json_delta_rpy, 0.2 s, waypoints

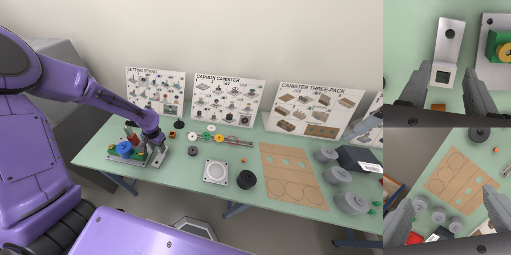R 351 -331 417, 0 0 -100, 64 77 0, 94. L 411 266 95, -1 0 -100, 12 99 0, 46. Base. Camera 125 18 648, 63 16 -76, 24 -97 0

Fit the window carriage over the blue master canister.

{"right": {"position": {"x": 0.5, "y": 0.9, "z": 0.1}}, "left": {"position": {"x": -0.7, "y": -1.2, "z": -8.1}, "rotation": {"roll": -0.4, "pitch": -0.6, "yaw": 0.5}}}
